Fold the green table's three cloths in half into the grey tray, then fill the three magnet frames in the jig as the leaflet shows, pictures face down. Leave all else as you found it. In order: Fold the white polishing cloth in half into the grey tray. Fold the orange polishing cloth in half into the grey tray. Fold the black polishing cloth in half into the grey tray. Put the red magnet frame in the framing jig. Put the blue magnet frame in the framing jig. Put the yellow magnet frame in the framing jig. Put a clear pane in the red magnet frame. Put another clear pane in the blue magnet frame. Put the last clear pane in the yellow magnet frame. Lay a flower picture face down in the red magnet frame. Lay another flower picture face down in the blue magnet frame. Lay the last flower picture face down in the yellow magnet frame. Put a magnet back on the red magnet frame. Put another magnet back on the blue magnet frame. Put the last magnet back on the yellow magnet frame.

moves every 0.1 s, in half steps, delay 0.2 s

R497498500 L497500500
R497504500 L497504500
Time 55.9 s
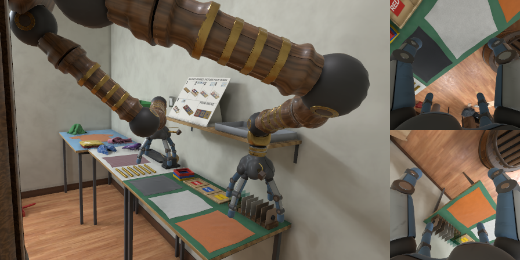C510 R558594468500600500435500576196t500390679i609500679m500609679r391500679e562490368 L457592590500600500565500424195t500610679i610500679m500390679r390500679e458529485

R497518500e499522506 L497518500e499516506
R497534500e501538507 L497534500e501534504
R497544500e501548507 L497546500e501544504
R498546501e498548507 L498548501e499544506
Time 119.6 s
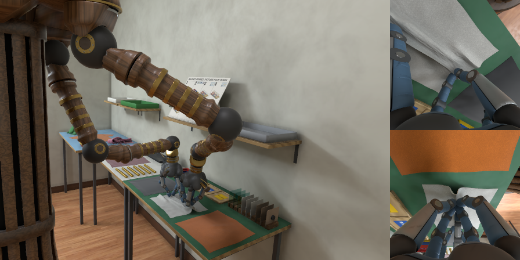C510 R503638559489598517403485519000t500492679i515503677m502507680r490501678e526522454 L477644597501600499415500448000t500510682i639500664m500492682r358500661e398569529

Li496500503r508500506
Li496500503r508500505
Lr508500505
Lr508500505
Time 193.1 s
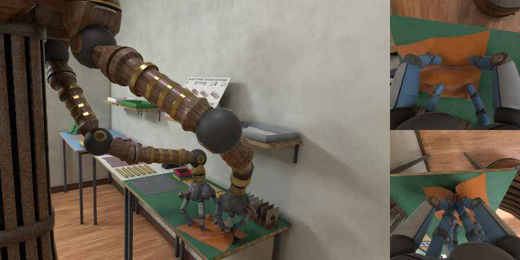C510 R544638503489598518403486521007t500487679i513503679m501513681r492499682e517519405 L519643522513598486401514502093t500557678i556500679m500443679r444500678e412552501

hold
Lt500501501
hold
Lr498500501
hold
L499504498
hold
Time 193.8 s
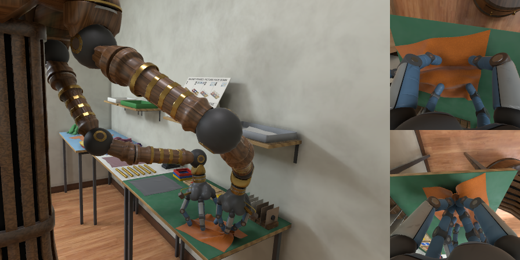C510 R544638503489598518403486521007t500487679i513503679m501513681r492499682e517519405 L519642522513598486401514502093t500557679i556500679m500443679r444500679e412553500

Lr498499501
L497504500
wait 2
Lt500495500i495500500m500505500r505499500
L496504501
L495504504t500495500i495500500m500505500r505500500
L494504502t500494500i495500500m500505500r505500500
L494506502t500494500i495500500m500505500r505501500
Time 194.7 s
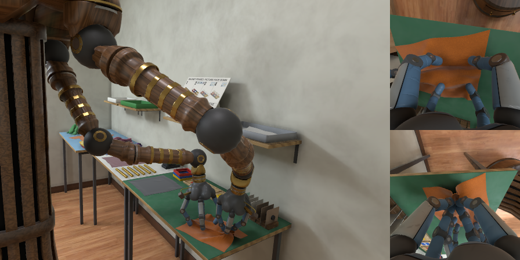C510 R544638503489598518403486521007t500487679i513503679m501513681r492499682e517519405 L518643523514598486401514502086t500553679i552500679m500447679r445499679e411553501

Lt500494500i495500500m500505500r505501500
L494506502t500494500i495500500m500505500r506502500
L494504502t500494500i495500500m500505500
L494506502t500494500i495500500m500505500r506502500
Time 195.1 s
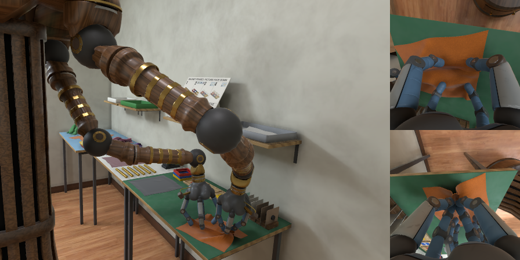C510 R544638502489598518403486521007t500487679i513503679m501513681r492499682e517519405 L518643523514598486401514502076t500548679i547500679m500453679r448498679e411553501

L495506504t500494500i495500500m500505500r506502500
L494506505t500494499i495500500m500505500
Lt500494499i495500500m500505500r506502500
L492506503t500494500i495500500m500505500r506503500
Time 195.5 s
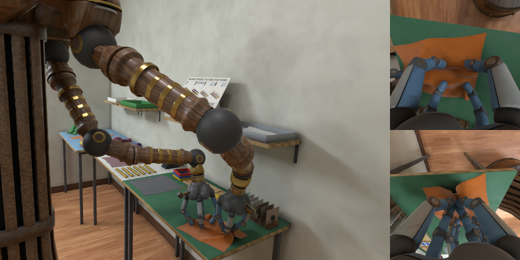C510 R544638502489598518403486521007t500487679i513503679m501513681r492499682e517519405 L517643524514598485401514502063t500542679i541500679m500459679r453498679e410554501

Li495500500m500505500
L493504501t500495500i495500500m500505500r505503500
L493506501t500495500i495500500m500505500r505503500
L492506503t500495500i495500500m500505500r505503500
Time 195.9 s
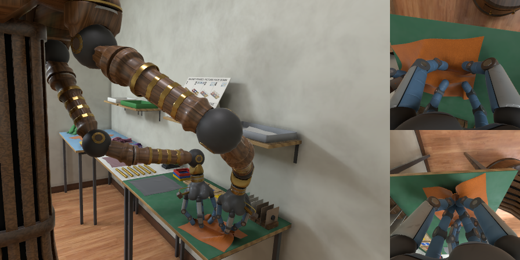C510 R544638503489598518403486521007t500487679i513503679m501513681r492499682e517519405 L517643525514598486401515502051t500536679i535500679m500464679r458497679e410554501

L492506503t500495500i494500500m500505500r505503500
Lt500495500i494500500m500505500r505503500
L494506502t500495500i494500500m500505500r505503500
L494506505t500494500i494500500m500505500r505503500
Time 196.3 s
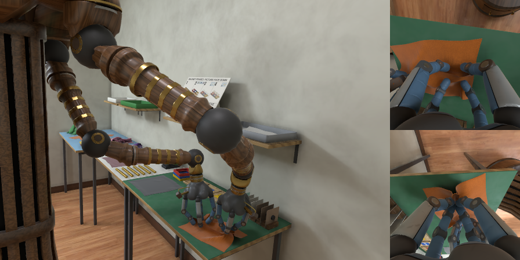C510 R544638502489598518403486521007t500487679i513503679m501513681r492499682e517519405 L516643525514598485401514502040t500530679i529500679m500470679r463497679e409555501

L494506505t500494500i494500500m500505500r505502500
L494506505t500495500i494500500m500505500r505502501
L492506503t500494500i494500500m500506500r505503501
L492506503t500495500i494500499m500506500r505503500
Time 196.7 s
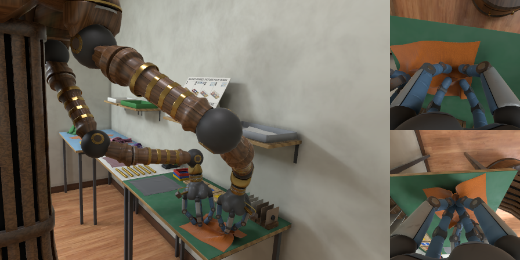C510 R544638502489598518403486521007t500487679i513503679m501513681r492499682e517519405 L515643526514598485401514502028t500524679i522500679m500476679r468497679e409555501

L491506502t500494500i493500499m500506500r500503500
L491506502t500494500i494500500m500506500
L492506503t500494500i495500500m500506499
L495506504t500494499i494500499m500507499
